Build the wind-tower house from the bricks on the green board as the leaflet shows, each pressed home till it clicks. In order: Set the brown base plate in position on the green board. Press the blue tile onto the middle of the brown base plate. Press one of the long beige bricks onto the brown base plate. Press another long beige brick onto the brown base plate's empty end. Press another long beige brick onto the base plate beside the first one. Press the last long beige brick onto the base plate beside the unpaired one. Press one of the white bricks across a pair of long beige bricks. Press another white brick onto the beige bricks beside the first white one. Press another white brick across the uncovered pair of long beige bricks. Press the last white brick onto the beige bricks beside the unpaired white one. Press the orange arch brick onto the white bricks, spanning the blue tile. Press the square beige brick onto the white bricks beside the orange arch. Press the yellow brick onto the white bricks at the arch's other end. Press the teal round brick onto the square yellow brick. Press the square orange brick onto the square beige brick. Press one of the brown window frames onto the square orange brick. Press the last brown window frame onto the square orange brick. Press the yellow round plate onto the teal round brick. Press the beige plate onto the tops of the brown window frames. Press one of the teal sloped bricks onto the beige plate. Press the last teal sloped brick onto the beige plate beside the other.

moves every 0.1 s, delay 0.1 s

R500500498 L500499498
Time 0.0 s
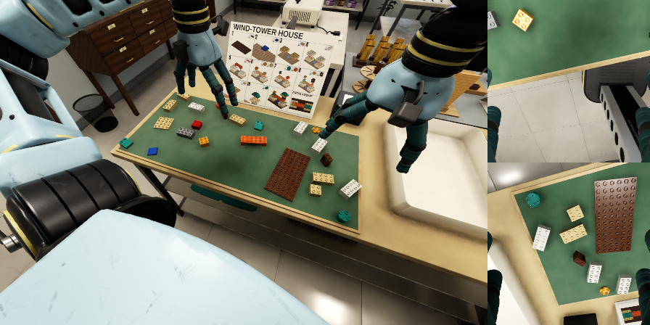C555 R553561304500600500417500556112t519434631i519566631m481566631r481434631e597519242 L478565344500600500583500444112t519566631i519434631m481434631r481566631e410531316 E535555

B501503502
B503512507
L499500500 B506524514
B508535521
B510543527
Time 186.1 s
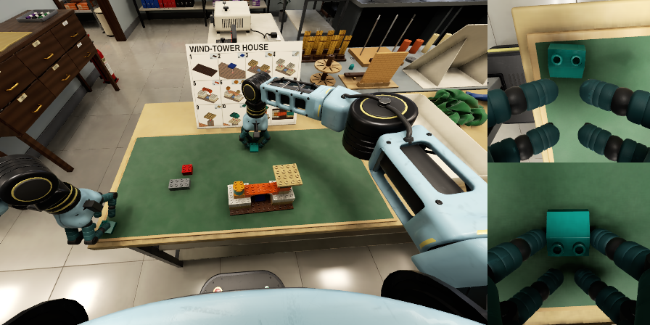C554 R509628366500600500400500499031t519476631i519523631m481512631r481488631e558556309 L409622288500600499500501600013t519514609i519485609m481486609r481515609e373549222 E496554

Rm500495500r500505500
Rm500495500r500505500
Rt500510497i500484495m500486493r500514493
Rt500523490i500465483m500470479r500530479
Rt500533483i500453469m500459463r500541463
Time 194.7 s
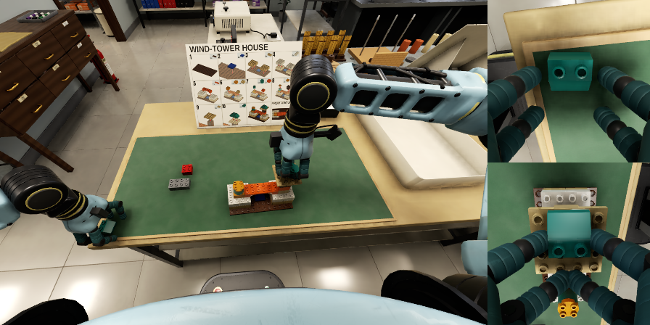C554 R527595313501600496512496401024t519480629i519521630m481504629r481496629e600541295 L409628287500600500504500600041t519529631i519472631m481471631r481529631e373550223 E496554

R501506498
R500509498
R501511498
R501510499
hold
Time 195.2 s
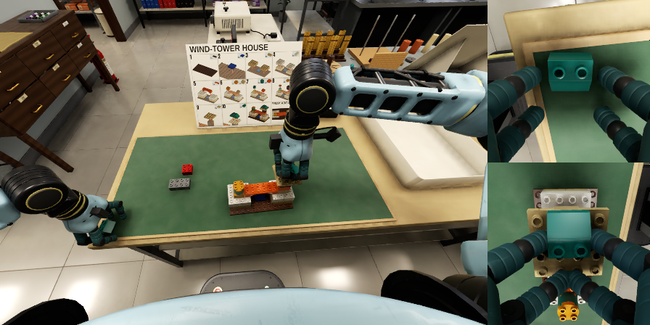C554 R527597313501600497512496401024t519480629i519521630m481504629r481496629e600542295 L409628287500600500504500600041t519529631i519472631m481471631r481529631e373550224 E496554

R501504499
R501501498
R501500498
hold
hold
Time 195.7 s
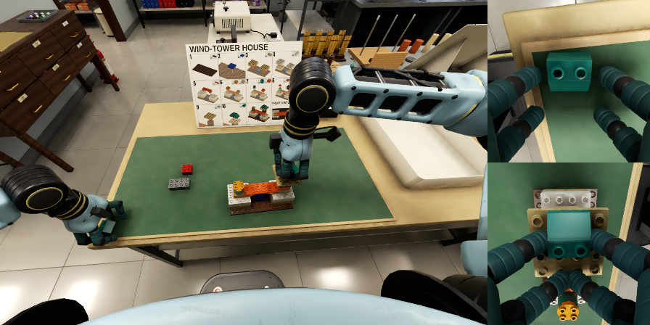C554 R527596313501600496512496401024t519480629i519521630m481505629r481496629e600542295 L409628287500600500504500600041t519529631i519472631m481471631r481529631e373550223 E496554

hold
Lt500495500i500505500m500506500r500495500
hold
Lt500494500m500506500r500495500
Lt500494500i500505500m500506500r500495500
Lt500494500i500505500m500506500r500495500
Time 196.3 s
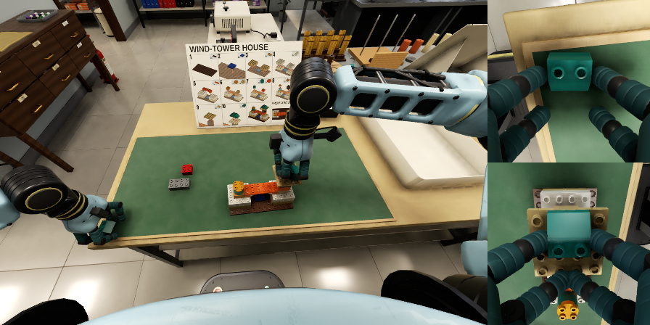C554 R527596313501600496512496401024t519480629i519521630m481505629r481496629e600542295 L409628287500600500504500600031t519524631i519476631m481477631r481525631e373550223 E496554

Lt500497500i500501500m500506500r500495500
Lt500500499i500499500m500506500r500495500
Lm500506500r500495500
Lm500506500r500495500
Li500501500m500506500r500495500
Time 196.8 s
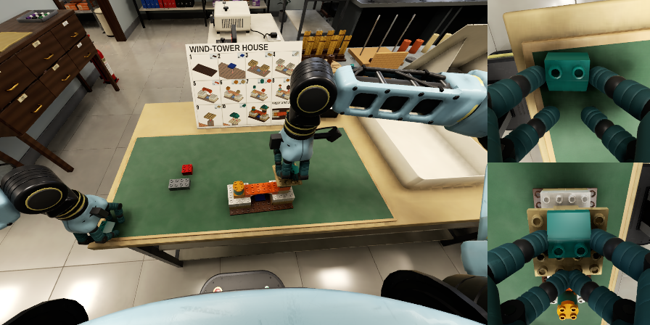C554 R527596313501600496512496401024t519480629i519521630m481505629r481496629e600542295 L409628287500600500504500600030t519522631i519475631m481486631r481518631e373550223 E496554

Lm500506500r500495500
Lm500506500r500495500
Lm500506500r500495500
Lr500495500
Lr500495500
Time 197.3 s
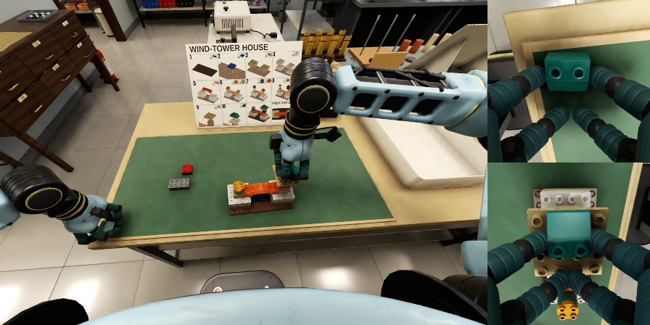C554 R527596313501600496512496401024t519480629i519521630m481505629r481496629e600542295 L409628287500600500504500600030t519522631i519476631m481494632r481511631e373550223 E496554

Lr500495500
Lt500495499i500510497m500510495r500491496
Lt500482493i500529488m500528482r500474484
Lt500471486i500543474m500540466r500462468
Lt500468482i500546469m500542459r500459462
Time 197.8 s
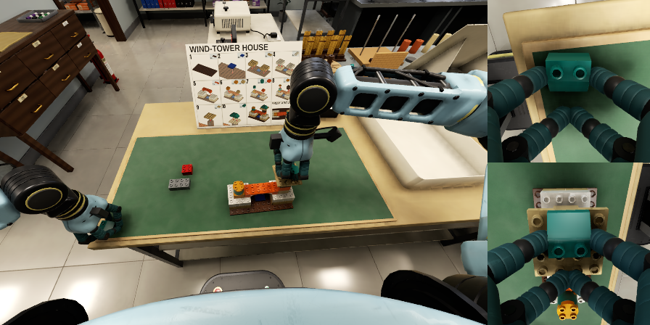C554 R527596313501600496512496401024t519480629i519521630m481505629r481496629e600542295 L409628287500600500504500600026t519520630i519479631m481496631r481506631e373550223 E496554

Lt500469483m500542460
Lr500460463
Lt500470484
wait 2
R501500499t500516494i500473488m500477485r500523485 L501493499
R501499499t500499500i500499500m500501500r500500501e501496499 L502487499
R501494499t500498500i500502500m500502500r500498500 L505479501500496500500
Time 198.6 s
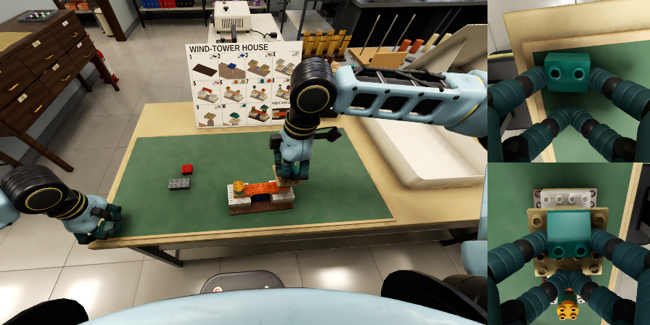C554 R527596313501600496512496401025t519480629i519521630m481505630r481495630e600542295 L409627287500600500504500600024t519519629i519479631m481497631r481506630e373550223 E496554

R501489499t500496500i500504500m500504500r500496500 L510473504500491500500
R503481501t500490501i500510500m500515500r500485500 L518468510500483500500
R507477503500501500500t500488502i500511500m500520501r500480501 L527467515500474500500
R516478509500503500500t500494501i500505500r500482501 L540466519500464500500
R527482516501505500500t500501500i500499500m500511500r500488500 L551466520500456499500
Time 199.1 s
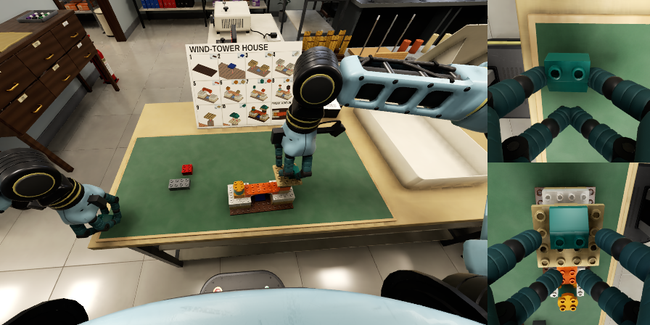C554 R528592314501600496512496401043t519470630i519530631m481517630r481483631e601539294 L413617290500600500488500599024t519519629i519479631m481497631r481506630e373550226 E496554

R539489524501507501500t500504500i500497500m500505500r500494500 L561467518500451499500
R549494529502508500500m500503500 L567468513499447499500e512508572
R555499533502509500500 L569470507499445499500
R557502534502509500500 L569472502499444499500
R557504534502509500500e517506481 L568475501500443499500
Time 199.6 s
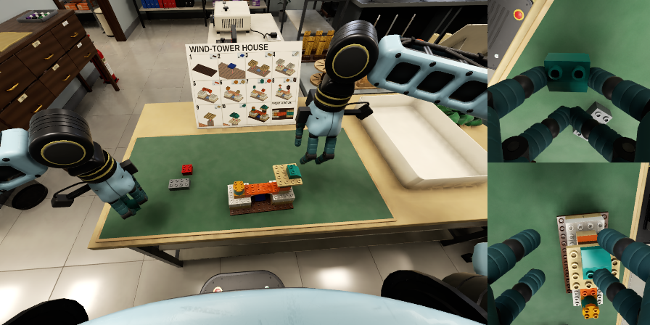C554 R542587323500600497503497400042t519471631i519529631m481528631r481472631e608541287 L436604296500600500430500571024t519519629i519479631m481497631r481506630e375554250 E496554

R555506533501509499500e514506484 L568477504500443499500
R549506530502508499500e510505488 L569478509500441499500
R542506525502507499500e507503491 L571479511500440498500
R532505519502506499500 L573480513500438498500
R523504513 L574481513500437498500
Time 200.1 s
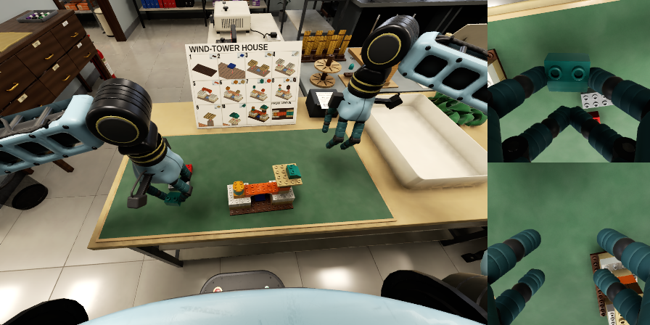C554 R562589336499600499491499400042t519471631i519529631m481529631r481472631e614543280 L463595299500600500400500500024t519519629i519479631m481497631r481506630e390553278 E496554

R514502507501503499500 L574483514501437498500e568484544
L574485514501437498500e570482536
L574488514502436499500e570480528
R500500500500500500500 L574491514502437499500
R499499499 L569496513502440499500
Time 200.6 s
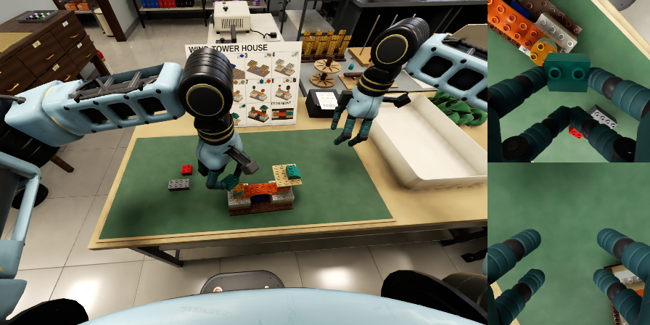C554 R568591340500600500487500401042t519471631i519529631m481529631r481472631e615543279 L491589306500600501435501424024t519519629i519479631m481497631r481506630e417547296 E496554

L563501512502446498500
L552508509502455498500
L541513507502464498500
L526517504502476499500
L514518502501486499500
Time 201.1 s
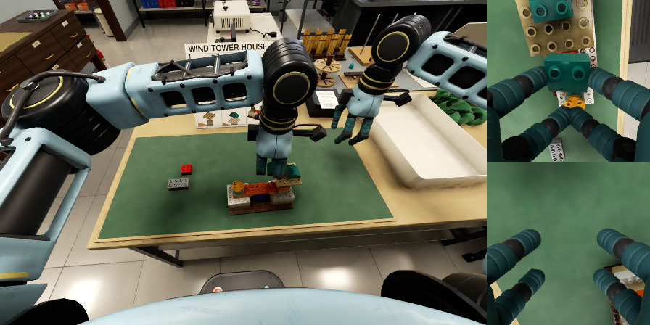C554 R568590340499600500487500401042t519471631i519529631m481529631r481472631e614543279 L515589311499600502500502400024t519519629i519479631m481497631r481506630e440543300 E496554

L506514501
hold
hold
hold
hold
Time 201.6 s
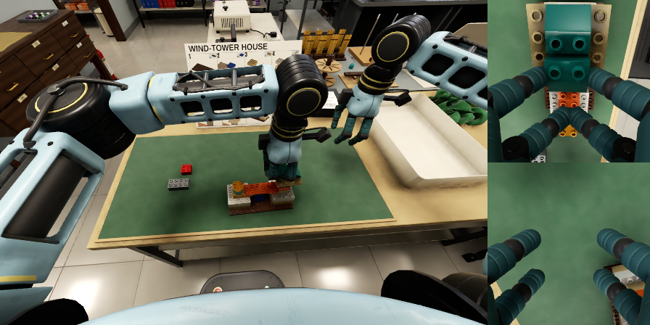C554 R568590340499600500487500401042t519471631i519529631m481529631r481472631e614543279 L519594311499600503512503401024t519519629i519479631m481497631r481506630e444545300 E496554

Lt500471485i500546468
hold
R498499499 L498500499
R497499499 L497500499
hold
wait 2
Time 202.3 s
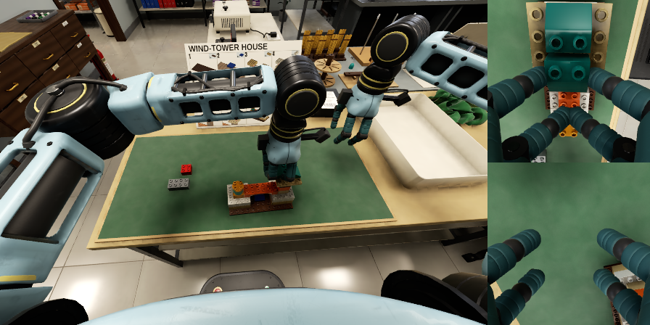C554 R567590340499600500487500401042t519471631i519529631m481529631r481472631e614543279 L519594311499600503512503401024t519519629i519479631m481497631r481506630e443545300 E496554

hold
R499499499 L501500498501500499500
L502501498502500498500
L502503498
L501503498
L500503498
hold
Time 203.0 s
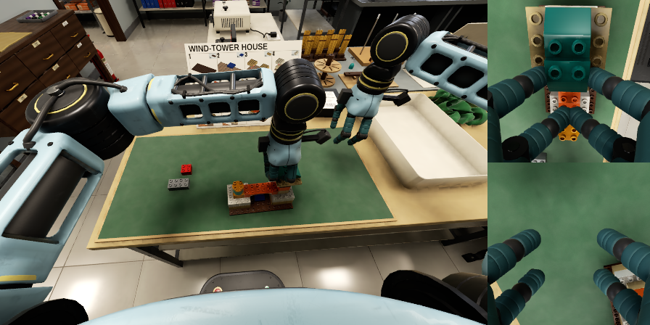C554 R567590340499600500487500401042t519471631i519529631m481529631r481472631e614543280 L519595311501600504512504401024t519519629i519479631m481497631r481506630e443546300 E496554

L499501499
L499501501
hold
L499502500
L499504499
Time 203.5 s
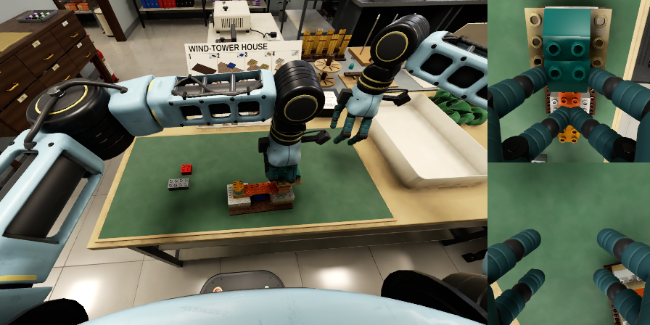C554 R567590340499600500487500401042t519471631i519529631m481529631r481472631e614543280 L520595312501600505512504401024t519519629i519479631m481497631r481506630e443546300 E496554

L499506498
L499508498
L499511498
hold
hold
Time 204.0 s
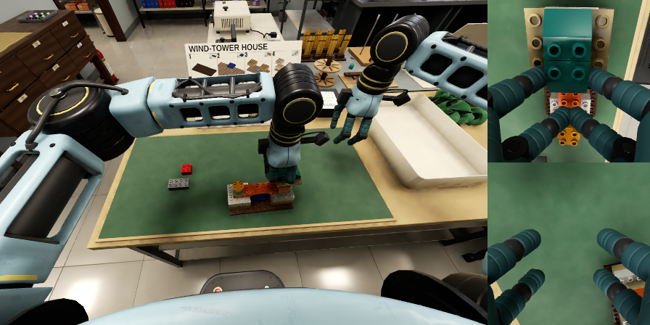C554 R567590340499600500487500401042t519471631i519529631m481529631r481472631e614543280 L520596312501600505512505401024t519519629i519478631m481497631r481506630e443547300 E496554

L499504499
L499500499
L499499499
hold
hold
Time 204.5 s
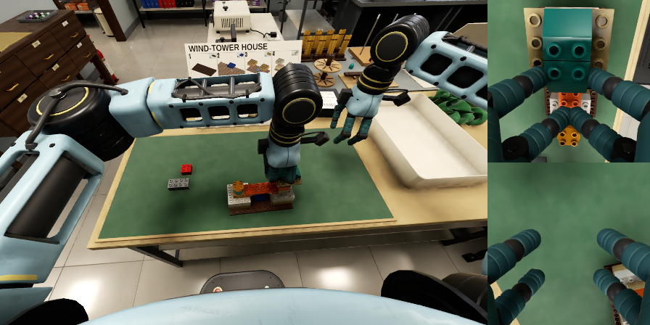C554 R567590340499600500487500401042t519471631i519529631m481529631r481472631e614543280 L519596312501600505512504401024t518519629i519478631m481497631r481506630e443547300 E496554

hold
Lt500484494i500527489m500525484r500476485
L499498499t500501500i500501500m500499500r500499500
L499493499t500502500i500498500m500498500r500502500
L497487499t500504500i500496500m500496500r500504500
L491481504t500510501i500490500m500485500r500516500
L481479510t500514501i500489500m500478500r500519500e485488499
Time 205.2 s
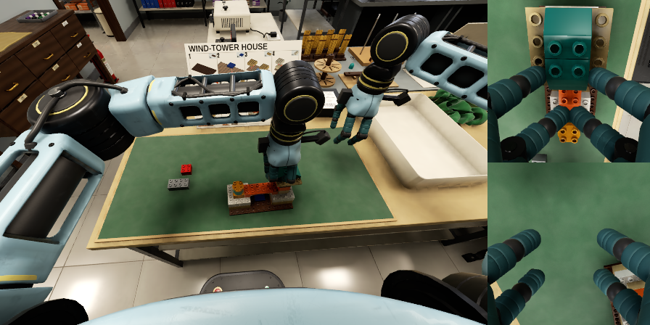C554 R567590340499600500487500401042t519471631i519529631m481529631r481472631e614543279 L519594311501600504512504401030t518522629i519475631m481494631r481509631e443546300 E496554

L467482519499500500500t500508501i500495500r500517500
L455486528t500499501i500502500
L446491534498500500500i500504500r500505500
L440495537
L437498538498500501500t500499500
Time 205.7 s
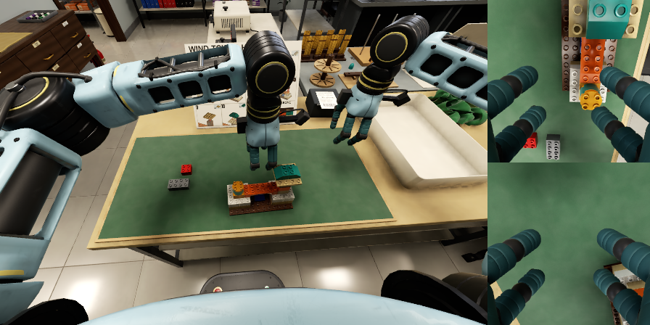C554 R567590340499600500487500401042t519471631i519529631m481529631r481472631e614543280 L507588320501600503512503401044t518530631i519470631m481472631r481528631e432544299 E496554

L437501538m500499500
L437502539499500502500
L438503538499500502500e472501491
L443504535
L450504530499500501500
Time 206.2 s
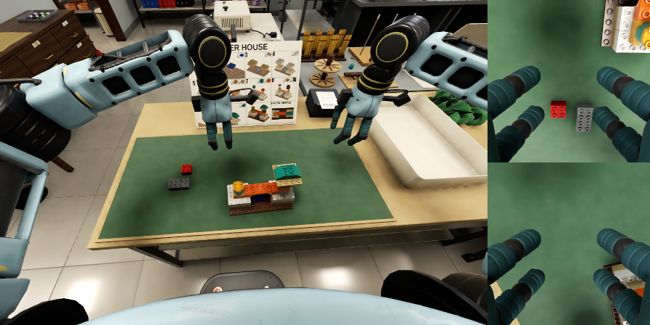C554 R568590340499600500487500401042t519471631i519529631m481529631r481472631e614543279 L483588335501600501512501401042t518529631i519471631m481471631r481529631e417546296 E496554

L461504523
L472503516
L483502509
hold
hold
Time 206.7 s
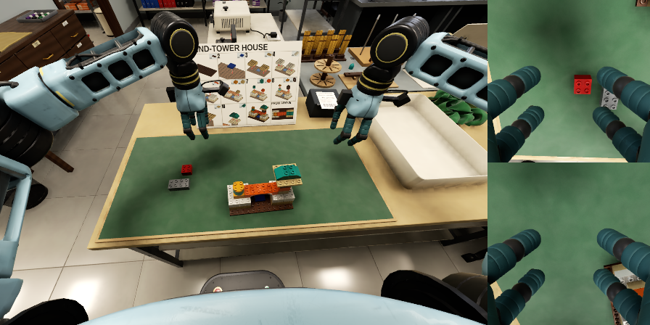C554 R568590340499600500487500401042t519471631i519529631m481529631r481472631e615543279 L468590344500600499511499401042t518529631i519471631m481471631r481529631e412546293 E496554

hold
hold
hold
hold
hold
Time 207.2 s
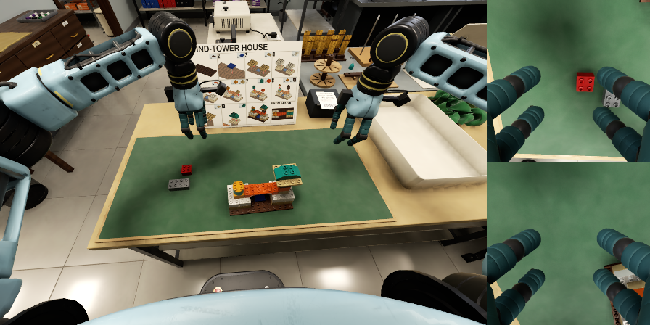C554 R568590340499600500487500401042t519471631i519529631m481529631r481472631e614543279 L467590345500600500512500401042t518529631i519471631m481471631r481529631e411546293 E496554

hold
hold
hold
hold
hold
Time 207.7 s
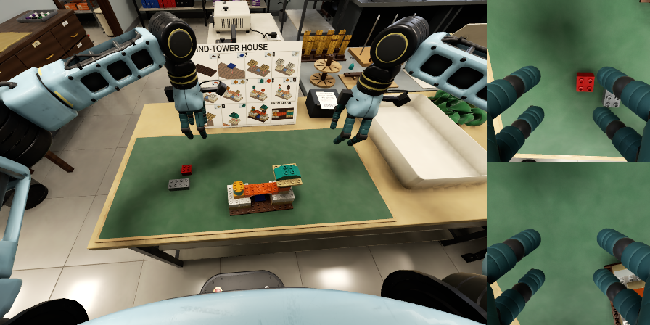C554 R568590340499600500487500401042t519471631i519529631m481529631r481472631e614543279 L467590345500600500512500401042t518529631i519471631m481471631r481529631e411546293 E496554

done
